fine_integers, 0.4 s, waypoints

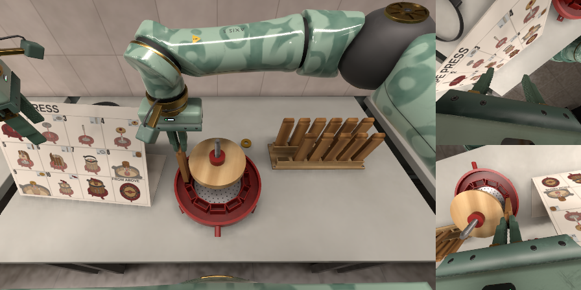R 395 82 1083, 0 1 -100, 1 100 1, 7. L 403 373 1139, 0 -1 -100, -85 -52 1, 61. Base. Head -1 52. Camera 120 -1 1434, 62 -1 -79, -1 -100 0
39465,8180,108298,227,31389,80,676,40317,37305,113857,27320,-15326,43,6060,0,0,0,-139,9062

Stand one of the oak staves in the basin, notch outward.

39431,7975,108246,211,31391,55,0,40290,37319,113865,27325,-15330,46,6060,0,-14,-1,-135,9062
